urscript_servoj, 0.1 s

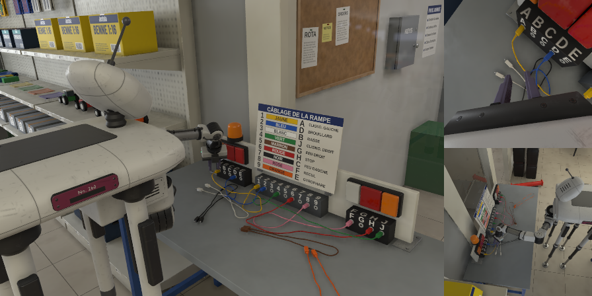R joints -74 109 95 94 -84 -78 -75, 774 322 124, 25 35 -90, 81 -59 -1, 27. Torso joints 637. Base. Camera -255 -865 800, 63 69 -35, 72 -69 -6
servoj([-1.2984, 1.8961, 1.6523, 1.6347, -1.4589, -1.3528, -1.3135])
rq_move(193)
set_torso([0.637])
set_base([0.000, 0.000, 0.0000])

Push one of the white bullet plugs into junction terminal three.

servoj([-1.2438, 1.8868, 1.6753, 1.5866, -1.4463, -1.5263, -1.6989])
